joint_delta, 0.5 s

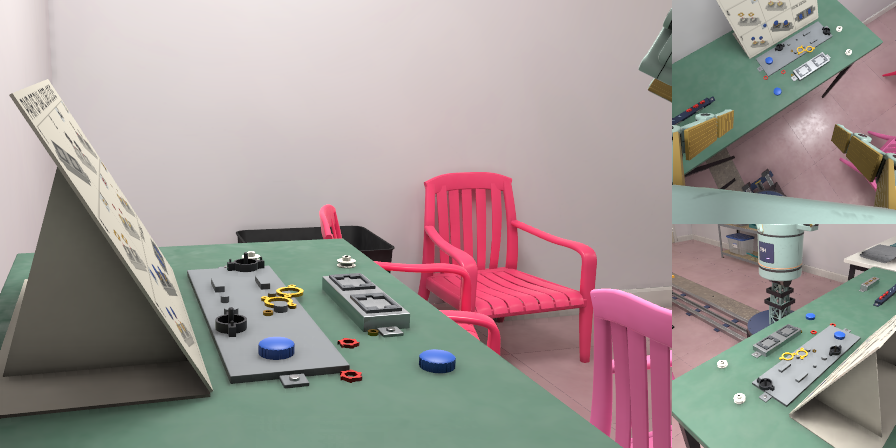R joints -40 21 130 62 11 113, 517 476 275, 21 39 -90, 75 -65 -11, 176. Torso joints 147. Camera -75 957 293, 94 -28 -21, -29 -96 2

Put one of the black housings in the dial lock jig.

R494515491584491415500
